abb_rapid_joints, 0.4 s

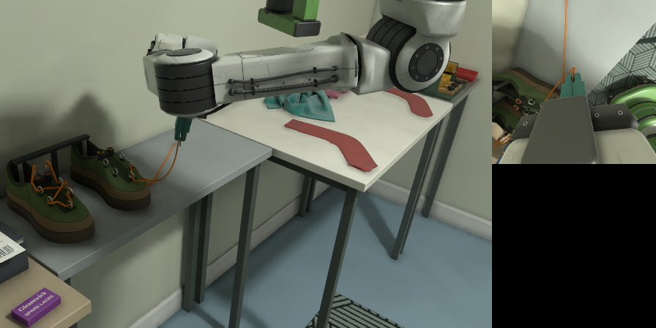R joints -75 81 98 102 -71 -70 -5, 796 169 127, 27 2 -96, -42 -90 -14, 5. Torso joints 450. Camera -203 718 664, 70 -54 -47, -56 -82 10
MoveAbsJ [-74.8,81.4,98.4,102.1,-70.8,-70.4,-4.7], vmax, fine, tool0;
g_MoveTo 4.7;
Set_torso [450.5];

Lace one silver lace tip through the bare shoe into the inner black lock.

MoveAbsJ [-84.3,81.3,98.7,99.1,-79.5,-61.6,46.6], vmax, fine, tool0;
g_MoveTo 0.0;
